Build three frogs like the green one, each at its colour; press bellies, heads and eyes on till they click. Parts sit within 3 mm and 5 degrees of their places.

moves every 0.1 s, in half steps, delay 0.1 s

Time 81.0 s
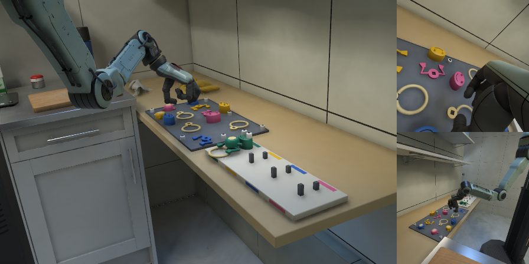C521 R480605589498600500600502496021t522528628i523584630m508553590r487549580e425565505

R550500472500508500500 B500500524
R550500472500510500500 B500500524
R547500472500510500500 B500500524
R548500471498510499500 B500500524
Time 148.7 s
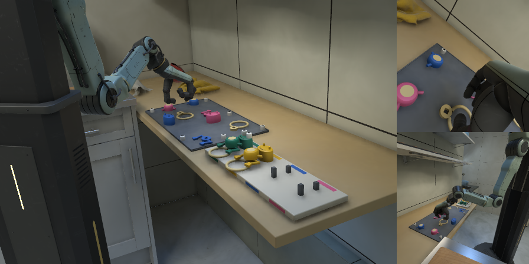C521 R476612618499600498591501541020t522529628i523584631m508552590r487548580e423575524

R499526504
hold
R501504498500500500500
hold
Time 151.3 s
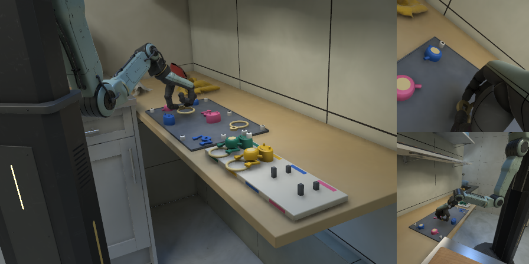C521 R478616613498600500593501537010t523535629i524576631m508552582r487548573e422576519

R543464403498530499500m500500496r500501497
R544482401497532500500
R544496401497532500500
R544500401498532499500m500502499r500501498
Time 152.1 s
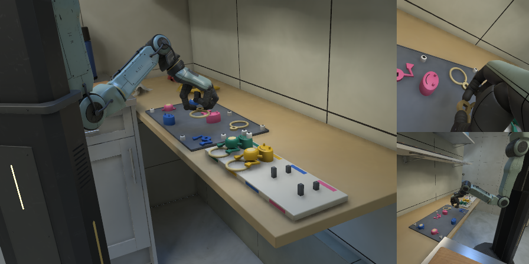C521 R496607573498600502600502495011t523535629i524576630m508554576r487550568e418578503

R544500401496530499500
R544502401497530498500
R544502401498532499500
R544500401498532499500
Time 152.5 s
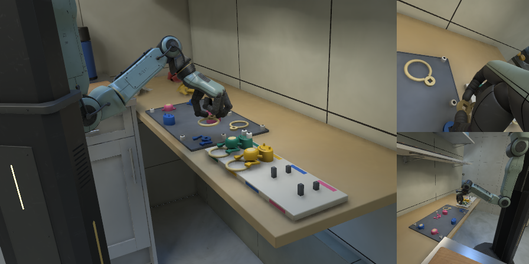C521 R507607548498600501595502469011t523535629i524576630m508554576r487552567e415578500

R547500401497532498500
R547500401497532498500
R544500401498530499500
R544500401498530499500
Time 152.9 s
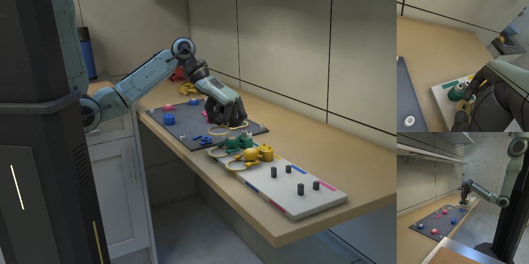C521 R517607526499600502585502447011t523535629i524576630m508554576r487552567e417578501

R545500399497532498500
R547500401497532498500
R545502402497530500500
R545500402497530500500
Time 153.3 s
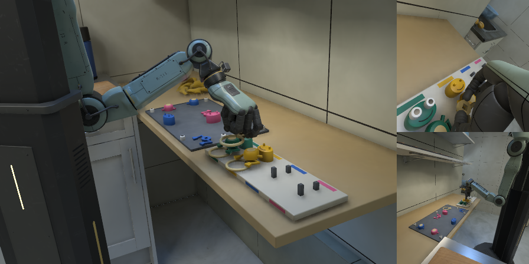C521 R526607504500600502570502429011t523535629i524576630m508554576r487552567e423578502

R544500401498532499500
R543500403497532498500
R541502409497528498500
R534514428497522500500
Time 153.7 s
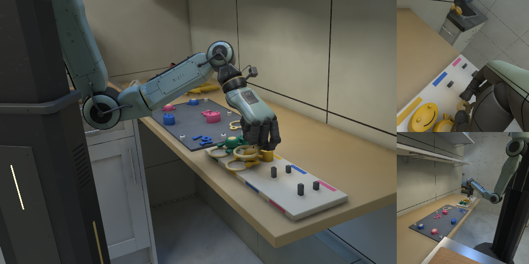C521 R536608483500600502551502414011t523535629i524576630m508554576r487552567e435576501

R523526450497516500500
R511528474
R503522492498502499500
R500512500
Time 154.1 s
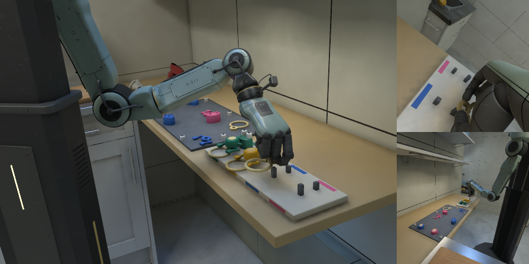C521 R541612471499600501541501409011t523535629i524576630m508554576r487552567e441575499

R500504500
hold
hold
R502504501499500502500
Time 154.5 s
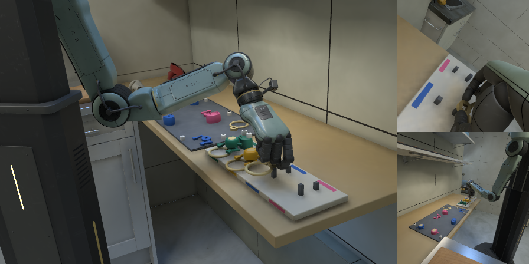C521 R541614471500600501541501409011t523535629i524576630m508554576r487552567e441575499

R503508500499498504500
R501508498
R501508498
R500512500
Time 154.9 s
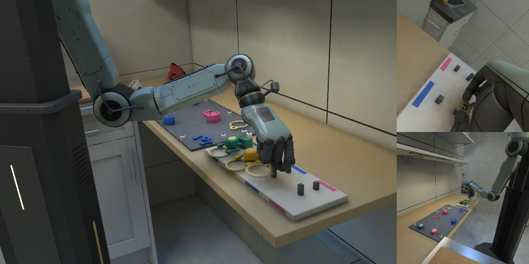C521 R542615471498600500541501409011t523535629i524576630m508554576r487552567e442574499

R500516500
R500522500
R500520500
R500518500
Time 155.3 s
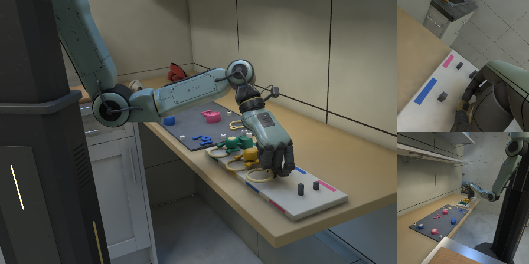C521 R542619471498600500541501409011t523535629i524576630m508554576r487552567e441575499

R500516500
R500512500
hold
hold
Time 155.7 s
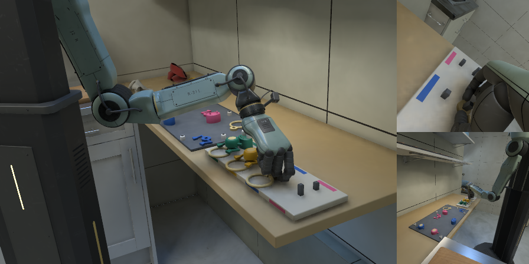C521 R542622471498600500542501409011t523535629i524576630m508554576r487552567e441575499

R500498500t500508497i501492496
Rt500503499i501497499
R500498500t500499500i500501500
hold
Rt500499500i500501500
Rt500498500i500501500
Rt500496500i499503500
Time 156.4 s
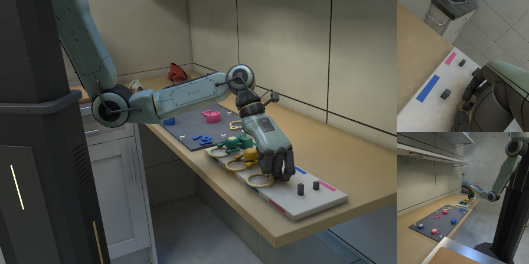C521 R542622471498600500542501409013t522533629i524577631m508554576r487552567e441575499

Rt500494500i499505500m500499504r500498504
Rt500497500m500500507r500497507
Ri500503500m500500507r500497509
R500496500t500501500m500500507r500498507
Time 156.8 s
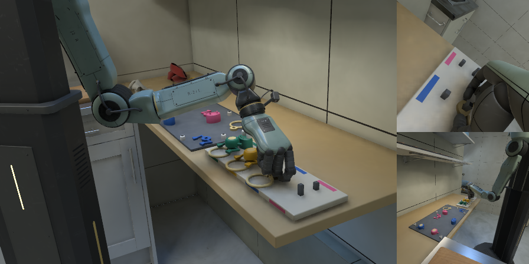C521 R542622471498600500542501409020t522528629i523582631m508553580r487550571e441575499

R499488502500498500500i500501500m500499506r500499505
R497468510500490500500i500501500m500499505r500500503
R495448521500478500500
R493442537500462500500r500500501
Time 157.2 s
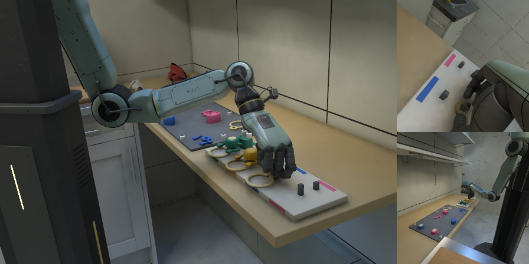C521 R541618472498600500545501410020t522529629i523583631m508553588r487548578e440575499

R491446550500446500500r500500501
R488462558500436500500
R487482562502432501500
R488496565502432501500
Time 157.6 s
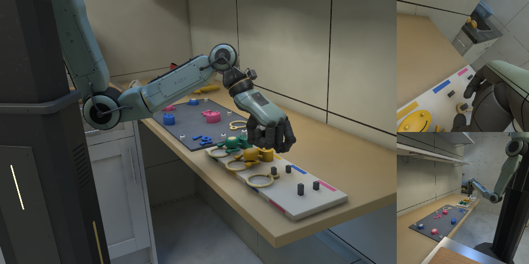C521 R539607482498600499575501434020t522529629i523584631m508552589r487548580e433576500

R488500565502432501500
R488502565503430500500
R488502565503430500500
R488500565503432500500
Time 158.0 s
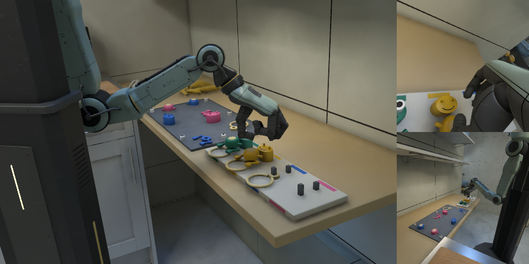C521 R537606496498600498598502481020t522529629i523584631m508552589r487548580e426577500

R489500563503432500500
R489502563502432501500
R489502563502432501500
R489500563503430502500
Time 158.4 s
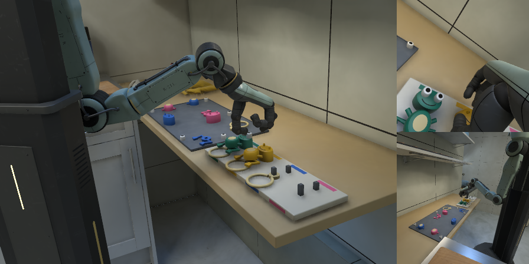C521 R534606511499600497594502533020t522529629i523584631m508552589r487548580e427577499

R486502564503430502500
R488500565503432502500
R488502565503432502500
R489500563502432501500
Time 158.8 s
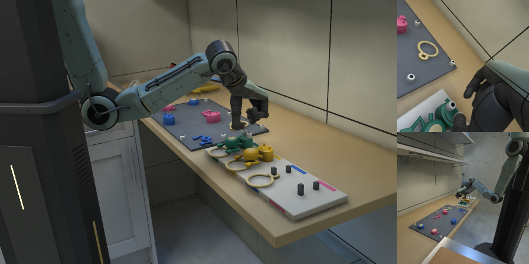C521 R531607523500600497569502572020t522529629i523584631m508552589r487548580e434576500

R489500563502432501500
R488500565503430502500
R488500565500430503500
R488500565500432503500
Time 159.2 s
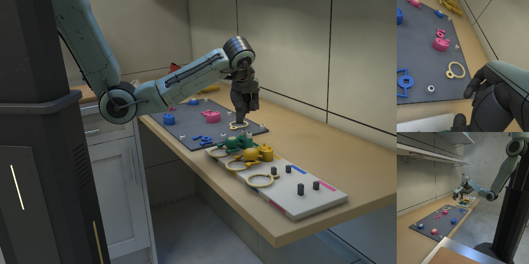C521 R528606539501600498517502599020t522529629i523584631m508552589r487548580e446573502

R488500565500432503500
R489500563500432503500
R489500563502434501500
R489512563502438501500
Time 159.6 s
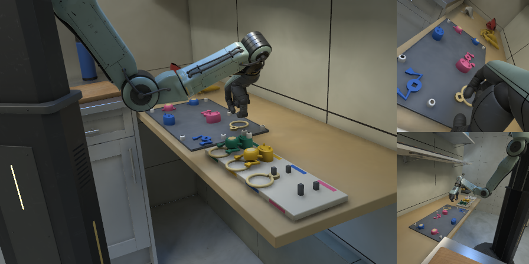C521 R526607554501600498464502593020t522529629i523584631m508552589r487548580e459567510

R490528559500442500500
R492542546500454500500
R495554528500468500500
R496546512500482500500
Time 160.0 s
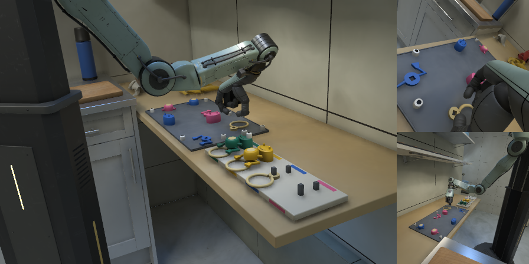C521 R524613566501600499428502569020t522529629i523584631m508552589r487548580e468561519

R498528503500492500500
R500512500
hold
R500500500
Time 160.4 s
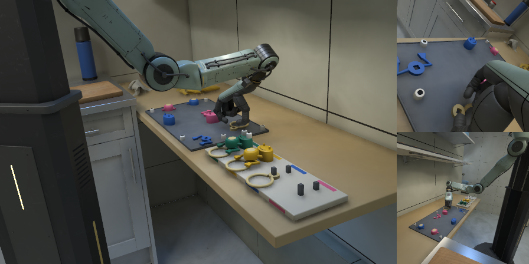C521 R523620568501600499422502562020t522529629i523584631m508552589r487548580e470559522

hold
R500500500
R501508498502492501500
R503520500502482501500
R503524500500484500500
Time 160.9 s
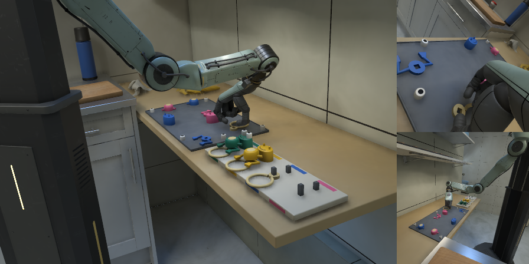C521 R523621568501600499420501560020t522529629i523584631m508552589r487548580e471559522

R502524501t500501500i500499500
R500516500t500504500i500496500
R498508499t500505500i500495500
hold
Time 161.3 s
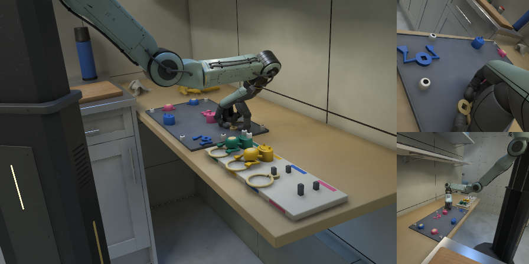C521 R524625568501600499416501555018t522530629i523583630m508552589r487548580e473556524

Ri501495500
Ri501495500
Rt500502500
Rt500501500i500496501
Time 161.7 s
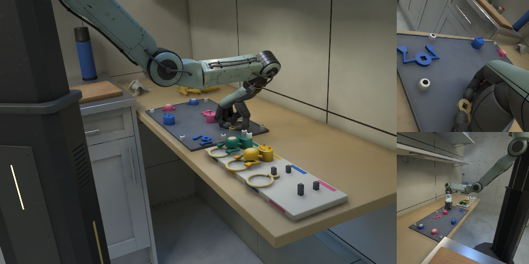C521 R523625568501600499416501555012t522534629i523579630m508552589r487548580e473556524

Rt500501499i500498500r500500499
Rt501504497i501495498m500500497r500500497
R502500497t501509496i502491496m500500496r500500496
R502492497
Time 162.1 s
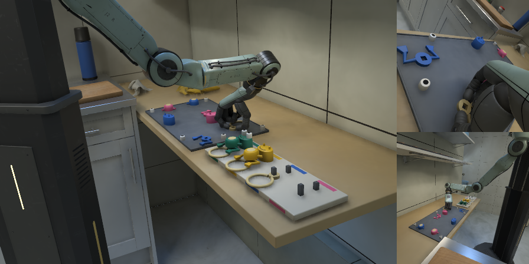C521 R523625568501600499416501555011t522535629i524577630m508552589r487548579e473556524

R503474490500508500500t500509497i501491497m500500496r500500497
R504454478500520500500m500500496r500500497
R507444459500536500500t501510496i501490496m500500496r500500497
R513442440500552500500m500500496r500501497
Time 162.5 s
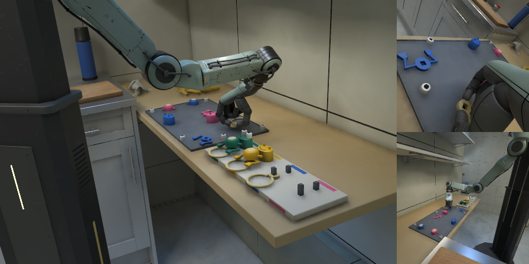C521 R524620565501600499421502561010t522535629i524577630m508553583r487548574e471559521

R517444428500562500500m500500496r500501497
R517450424500568500500
R519464422500570500500m500501497r500501497
R517482421500570503500
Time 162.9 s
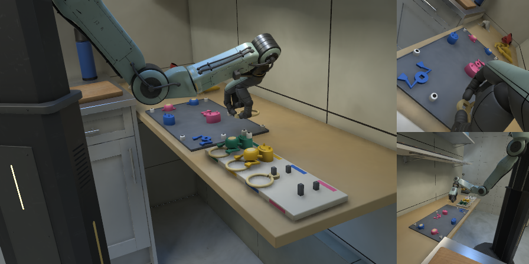C521 R527609553501600499449502586010t523536629i523577630m508553579r487549571e463566509

R518494420500570503500
R520500421500570500500m500501499r500502499
R520500421498570499500
R519500422498570499500
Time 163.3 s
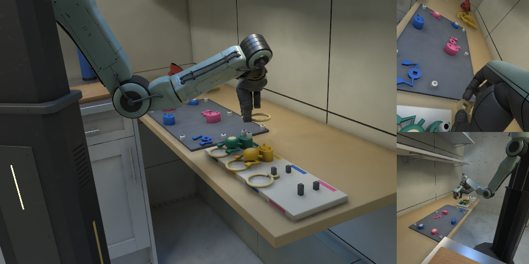C521 R532605533499600499508501600011t523536629i523577630m508554576r487551568e452571501

R519500422498570499500
R518500420498570499500
R520500421498572499500
R519502422498572499500
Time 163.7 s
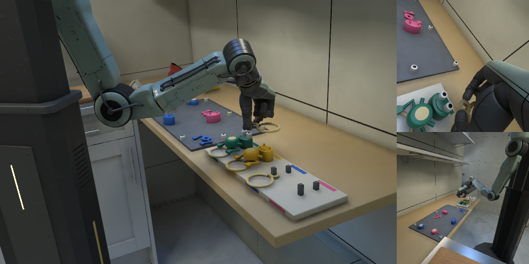C521 R536605515499600500558501581011t523536629i523577630m508554576r487552568e442574497

R519502422497570500500
R520500421497570500500
R520500421498570499500
R517500421498570499500
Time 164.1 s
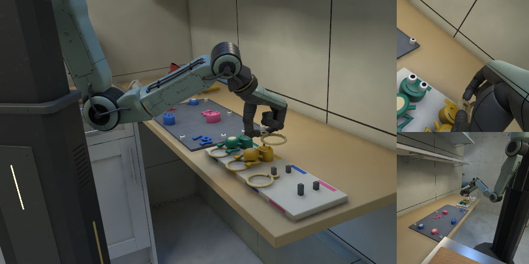C521 R541605498498600501592502539011t523536629i523577630m508554576r487552568e436576496

R519500422497570500500
R520500421497570500500
R520500421496570499500
R520500421496570499500
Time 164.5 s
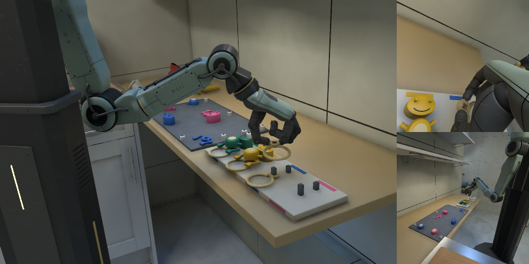C521 R544605480498600502599502486011t523536629i523577630m508554576r487552568e436576495

R520500421497572500500
R520498421497572500500
R520500424497570500500
R519504425497566500500
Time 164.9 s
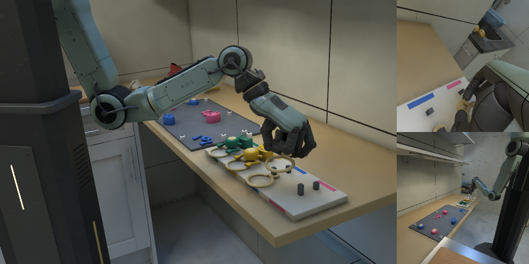C521 R549605462499600502577502436011t523536629i523577630m508554576r487552568e443574494

R515516437497556500500
R511534457497540500500
R507538476497522500500
R503528492497508500500
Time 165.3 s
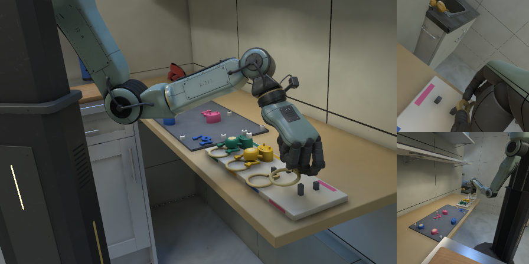C521 R552609449500600502544502410011t523536629i523577630m508554576r487552568e453570491

R500514500
R499506502
R500502500500500500500
hold
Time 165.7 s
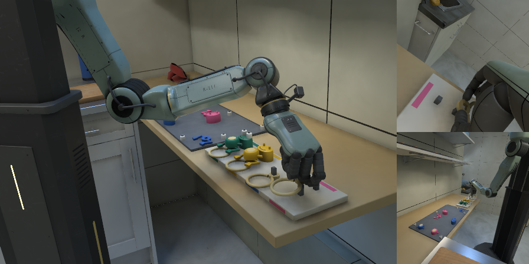C521 R552613448500600501541501409011t523536629i523577630m508554576r487552568e453570491

hold
R500500500498500503500
R500502500496500509500
R502502501495500514500
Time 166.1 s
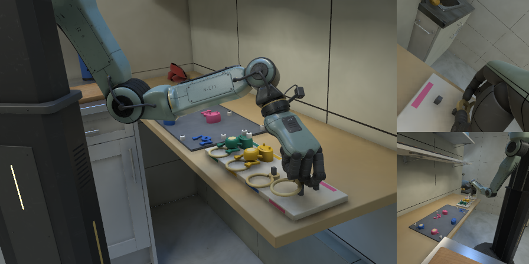C521 R552614447499600501541501409011t523536629i523577630m508554576r487552568e454570491

R502502501494502515500
R502502501496500509500
R500500500498500503500
hold
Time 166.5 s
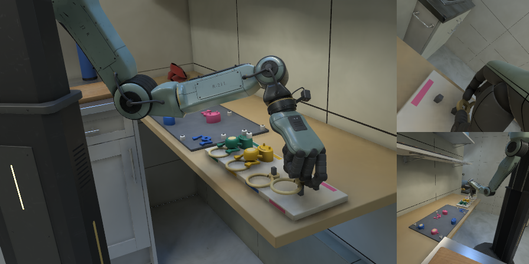C521 R552614447490599497540502408011t523536629i523577630m508554576r487552568e458568491

hold
hold
R500502500
R499504502
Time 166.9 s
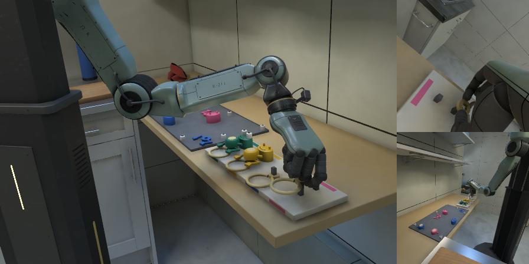C521 R552614447489599497540501408011t523536629i523577630m508554576r487552568e459568491

R499506502t500509497i502489495
R500508500
R500512500
R500516500
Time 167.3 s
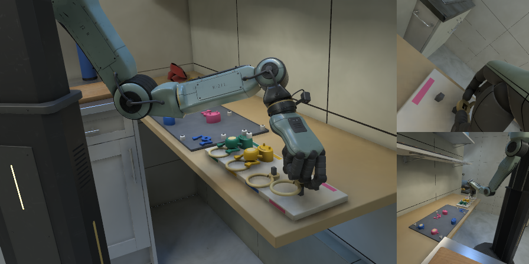C521 R552615448489599497540501408011t522535629i524576630m508554576r487552568e458568491

R498518499
R497520500
R499520502
R500518500
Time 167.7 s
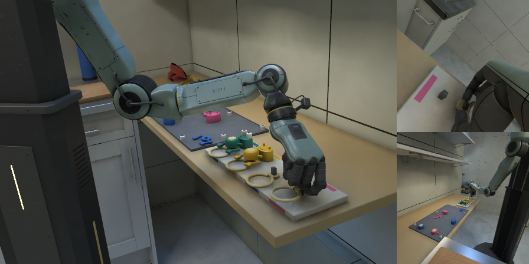C521 R552619447489599497540501408011t522535629i524576630m508554576r487552568e458568491

hold
R500502500
hold
hold
Rt501505498i501495498
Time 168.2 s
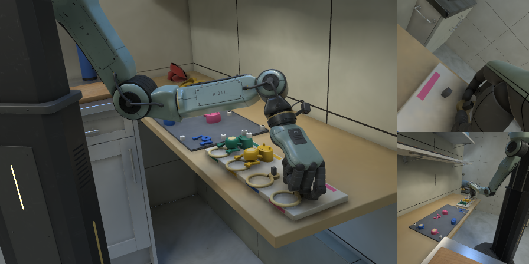C521 R552622447489599497540501408011t522535629i524576630m508554576r487552568e458568491

R500498500t500501500i500499500
Rt500499500i500501500
hold
Rt500499500i500501500
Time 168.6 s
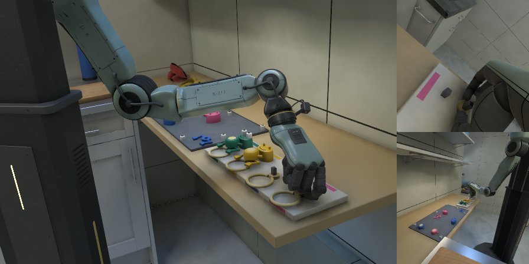C521 R552622447489599497540501408012t522534629i523577630m508554576r487552568e458568491

Rt500498500i500501500
Rt500494502i499505500
Rt500495500m500500501r500500501
Rt500498499m500499506r500498505
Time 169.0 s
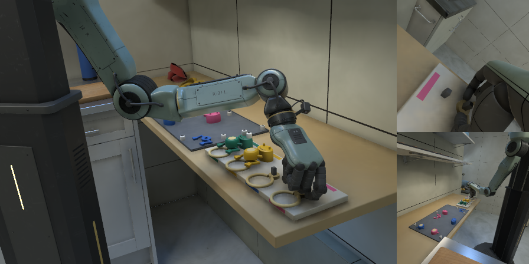C521 R552622447489599497540501408018t522530630i523581630m508554576r487552568e458568491

R499496502m500499507r500497508
R499490502m500500507r500497508
R498478503500498500500t500498500i500503500m500500507r500499506
R493456513500492500500t500497500m500499506r500500504
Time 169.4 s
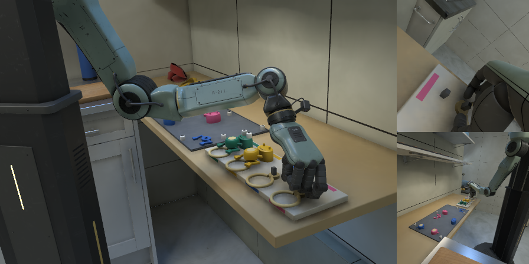C521 R552620448489599497540501408020t522530629i523583630m508554584r487549576e458568492

R483444530500484500500
R469452557501470498500m500499502r500500501
R457466580503456500500m500500501
R447484598503446500500
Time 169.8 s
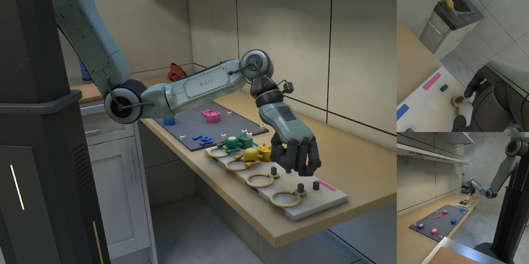C521 R547610457491599495556501417023t522527629i523586630m508552589r487549579e451571494

R443496607504440498500
R441502610504438498500
R441502610504438498500
R442502611506438499500
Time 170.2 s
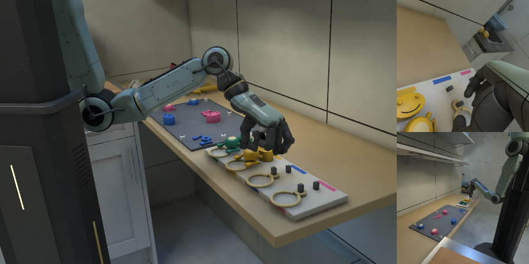C521 R535608480495600493587501450023t522527629i523586630m508552589r487549579e430577499

R442500611506438502500
R442502611506436502500
R442502611507436500500
R441502610507438500500
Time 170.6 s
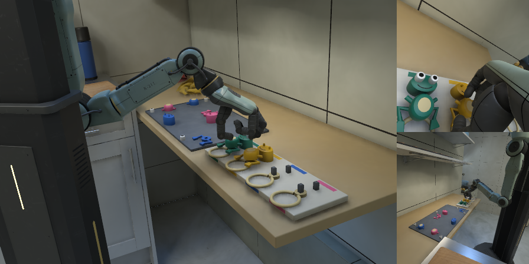C521 R522608505498600494600502496023t522527629i523586630m508552589r487549579e413578500

R441502610506438502500
R442502611506438502500
R444504610505438503500
R446514604505440503500
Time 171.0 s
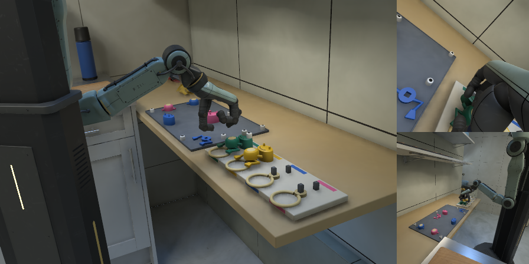C521 R509608529500600496591502542023t522527629i523586630m508552589r487549579e405577498

R453528594507448505500
R466544569505462503500
R480552542503476502500
R489540519503488502500
